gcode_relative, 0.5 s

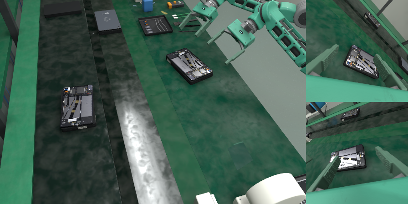R 718 -239 123, 58 64 -51, 68 -72 -14, 104. L 592 -66 137, 71 47 -52, 67 -67 31, 104. Base. Camera 758 841 781, 8 -67 -74, -99 -13 1

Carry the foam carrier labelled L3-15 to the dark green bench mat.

M2
